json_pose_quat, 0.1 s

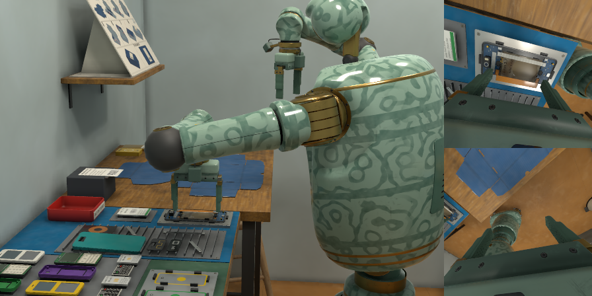R 394 -267 292, 0 0 -100, 0 -100 0, 110. L 443 163 42, 0 0 -100, -90 -44 0, 101. Base. Camera -394 1418 548, 51 -83 -23, -85 -52 1
{"right": {"position": [0.394, -0.267, 0.292], "rotation": [0.000, -1.000, 0.000, 0.001], "gripper": 0.110}, "left": {"position": [0.443, 0.163, 0.042], "rotation": [0.001, 0.849, -0.528, 0.002], "gripper": 0.101}, "base": [0.000, 0.000, 0.000]}

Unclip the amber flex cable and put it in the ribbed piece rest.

{"left": {"position": [0.437, 0.188, 0.045], "rotation": [0.001, 0.849, -0.528, 0.001], "gripper": 0.092}}
